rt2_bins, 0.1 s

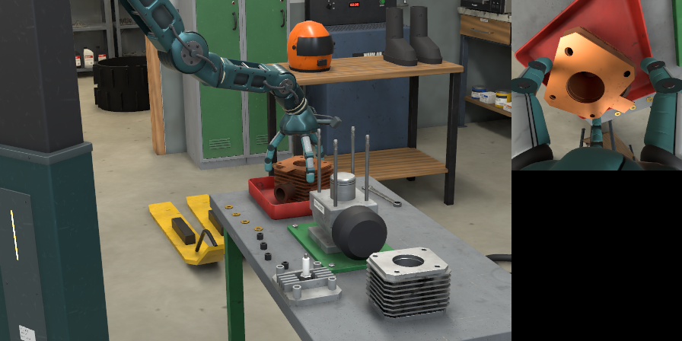R 549 -188 91, 0 0 -100, -99 17 0, 143, tips 0 -80 153, 69 40 153, -69 40 152. Base. Camera -1030 -1163 664, 78 55 -30, 57 -82 -3

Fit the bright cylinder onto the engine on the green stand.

0 129 128 136 128 128 128 7 128 128 128 130 129 128 128 128 128 128 128 128
